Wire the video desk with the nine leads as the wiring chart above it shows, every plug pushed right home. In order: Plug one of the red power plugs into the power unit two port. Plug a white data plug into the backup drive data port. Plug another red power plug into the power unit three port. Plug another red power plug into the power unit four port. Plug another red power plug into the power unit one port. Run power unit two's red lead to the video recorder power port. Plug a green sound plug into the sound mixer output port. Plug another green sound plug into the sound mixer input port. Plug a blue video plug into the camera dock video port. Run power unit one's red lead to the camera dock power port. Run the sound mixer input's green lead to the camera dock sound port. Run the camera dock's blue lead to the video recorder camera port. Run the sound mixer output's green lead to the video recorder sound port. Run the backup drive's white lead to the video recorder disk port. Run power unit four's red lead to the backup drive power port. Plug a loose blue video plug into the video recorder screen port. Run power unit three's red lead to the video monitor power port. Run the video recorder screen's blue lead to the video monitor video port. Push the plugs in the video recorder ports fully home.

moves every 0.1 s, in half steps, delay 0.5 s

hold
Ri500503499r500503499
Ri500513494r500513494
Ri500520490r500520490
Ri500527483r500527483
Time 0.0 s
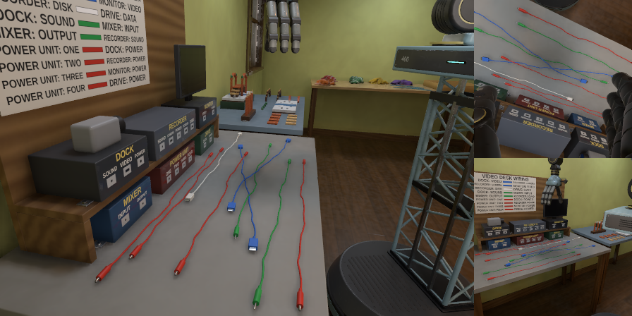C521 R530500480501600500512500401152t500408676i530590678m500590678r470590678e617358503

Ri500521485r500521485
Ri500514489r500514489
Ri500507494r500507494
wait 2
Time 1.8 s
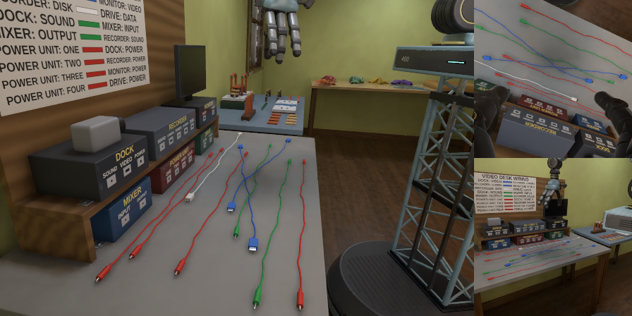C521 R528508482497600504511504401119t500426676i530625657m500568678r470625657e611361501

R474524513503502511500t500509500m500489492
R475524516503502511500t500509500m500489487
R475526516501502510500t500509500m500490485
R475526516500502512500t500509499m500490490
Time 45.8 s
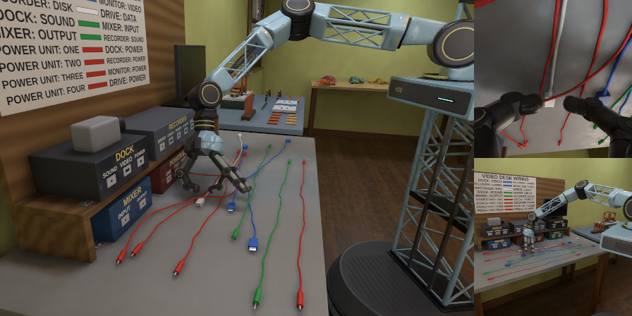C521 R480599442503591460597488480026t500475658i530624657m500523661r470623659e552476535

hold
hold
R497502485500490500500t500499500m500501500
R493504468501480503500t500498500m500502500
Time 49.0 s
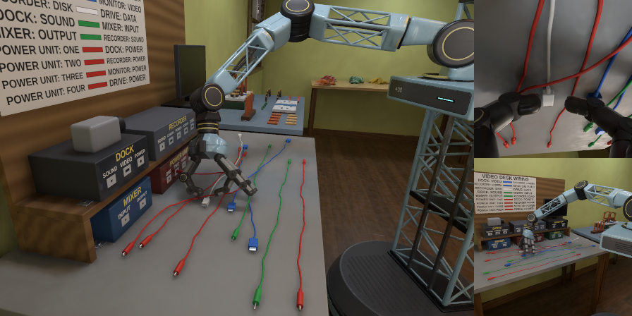C521 R485602441505591460599489488029t500473658i530625656m500525660r470623659e552478536

R497516501500490500500t500503499i500498502m500496499r500501499
R500512521t500499501i500503498m500502502r500504497
R503506534r500504496
R505502535r500503497
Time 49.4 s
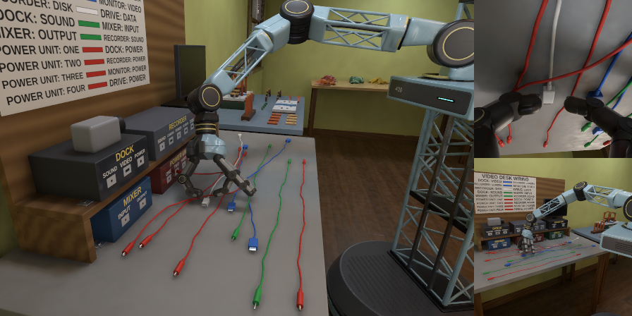C521 R484602438508591460599489494027t500474658i530625657m500524660r470622659e551480534

R502500524
R502500508
hold
hold
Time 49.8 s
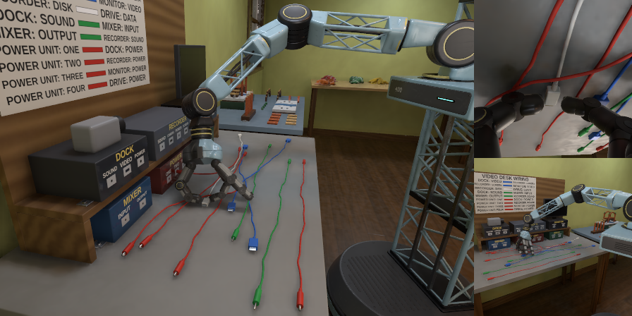C521 R483605438511592461599489502022t500476657i530624657m500521659r470623659e550484533

R501498498
R500496496
R500502496
R499508497
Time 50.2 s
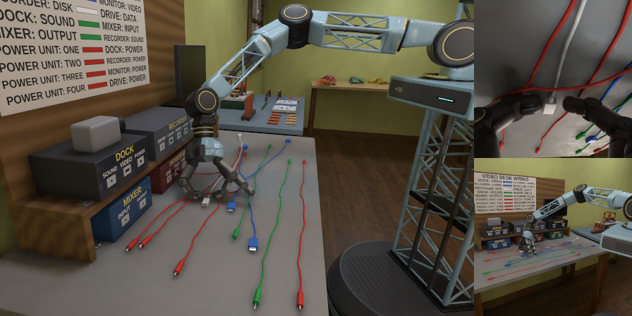C521 R484605442510591461599490502024t500475658i530624658m500522660r470625657e551484535

R501510498
R501510498t500502500m500498500
R501510498t500505501m500495500
R501512498
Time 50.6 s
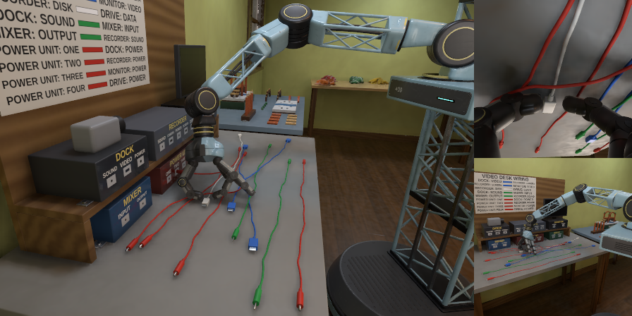C521 R484605441510592461599490502024t500475658i530623658m500522660r470625657e551484535

R503512499m500495500
Rm500495500
Rt500502501m500495500
Rt500503501m500499500
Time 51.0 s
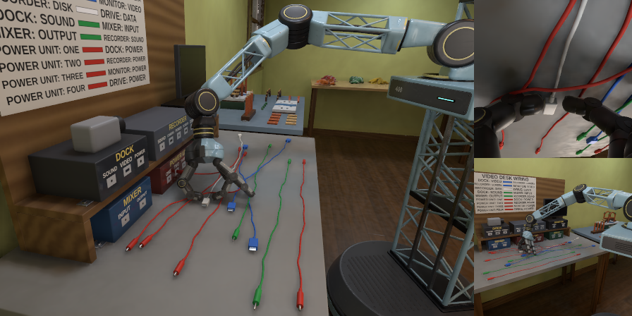C521 R484606441510592461599490502020t500477657i530624658m500521660r470625657e551484535

Rt500502500m500494497r500499501
Rt500510495i500497503m500482489r500494505
Rt500516491i500493506m500472481r500493506
Rt500518490i500490508m500471480r500492506
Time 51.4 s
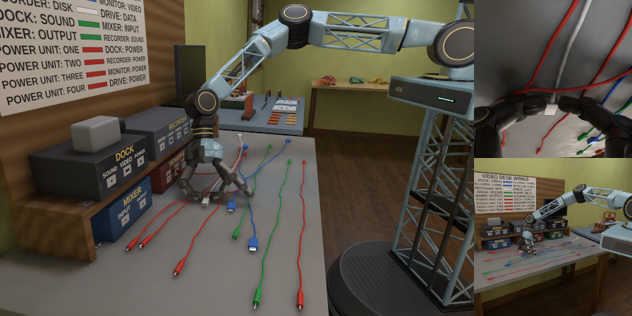C521 R483606441510592461600490502013t500479657i530624658m500516660r470625657e551484534

Rt500519490r500492506
Rm500471480r500492506
Rr500492505
Rt500520489m500470479r500492505
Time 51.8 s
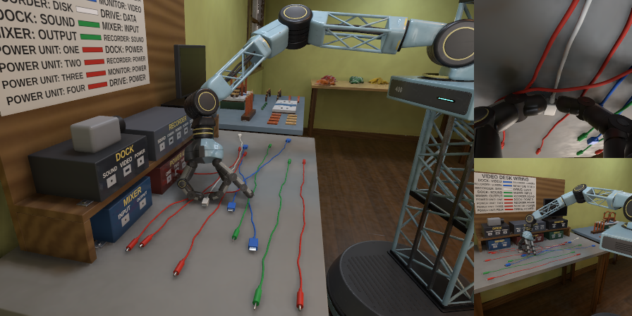C521 R483606441510592461600490502010t500480657i530624658m500514659r470621660e551484534

Ri500492506r500492505
Rr500492505
Rr500492504
R503512499r500493503
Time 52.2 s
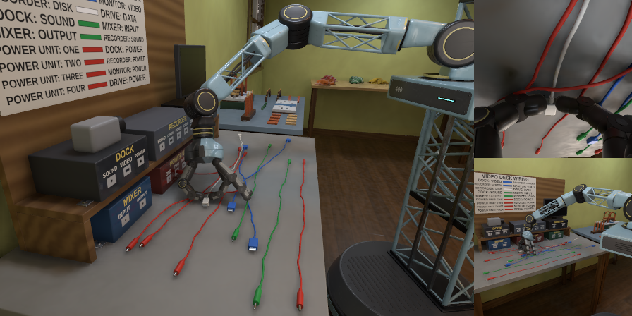C521 R484606441511592461599489502010t500480657i530621660m500513660r470612667e551484534

R503504499
R503496499r500496502
R501486498t500520488i500492506m500469478
R501472498e506486513
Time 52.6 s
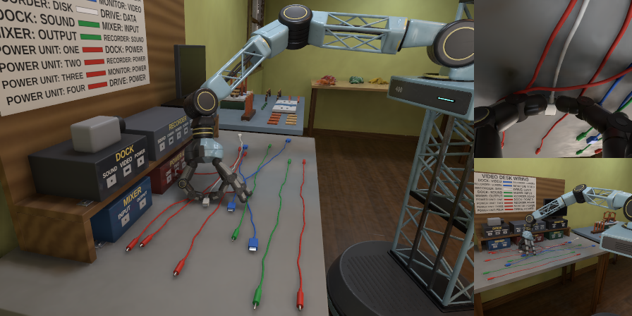C521 R484606441511592461599489502010t500480657i530620661m500513660r470601674e551485534

R501458498t500518489i500492505m500472481r500498501
R500452500t500515492i500492505m500477485r500494502
R497464501t500511494i500492505m500482489
Ri500492505m500483490r500498501
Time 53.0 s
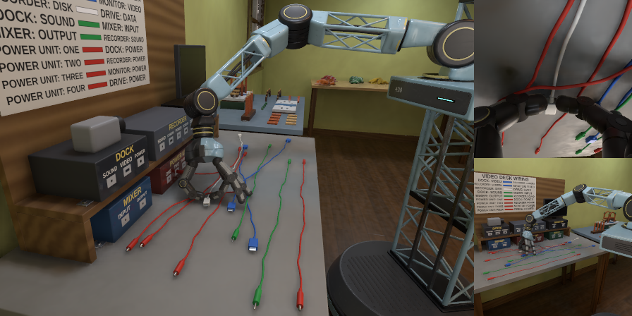C521 R484604441511592461599489502009t500481658i530616664m500513661r470595676e551483535

Rt500511494i500492505r500502499
Ri500493504r500504499
hold
hold
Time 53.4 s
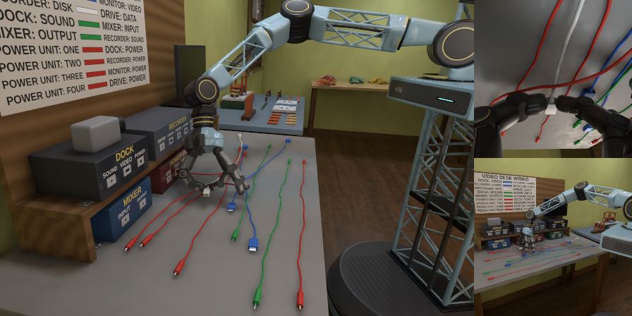C521 R484596441510592461599490502009t500481658i530606670m500513661r470590678e552478536

hold
hold
R507482500502506501500
R519466499504512500500
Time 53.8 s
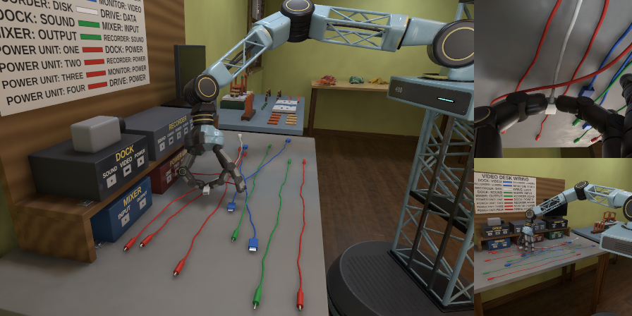C521 R484596441510592461599490502009t500481658i530598675m500513661r470593677e552479536

R548466500509520500500m500482489r500501499
R578482501512528500500t500514493m500479487
R599500508512532500500t500515491m500476484
R603510517510534499500t500517490m500473482
